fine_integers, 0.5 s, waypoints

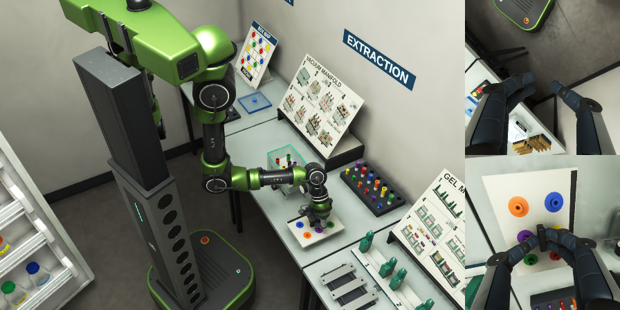R 300 -461 866, 5 14 -99, 34 93 14, 8, tips 0 -13 144, 12 12 146, -12 12 146. L 202 482 1001, 7 -12 -99, -50 86 -14, 22, tips 0 20 146, 12 -19 146, -12 -18 146. Base. Camera -482 -950 2148, 45 54 -71, 72 -69 -7
29955,-46070,86629,5349,30657,2242,789,0,-1318,14443,1152,1164,14554,-1152,1199,14567,20249,48204,100139,-8065,29919,-2053,2219,0,2044,14576,1151,-1923,14617,-1152,-1848,14642,0,0,0

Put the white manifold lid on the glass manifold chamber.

30063,-46036,90719,4283,30843,2155,0,0,2523,11714,1151,-2058,12614,-1151,-2001,12667,20248,48174,100156,-8065,29920,-2047,2228,0,2037,14579,1152,-1934,14612,-1152,-1890,14600,3,4,1
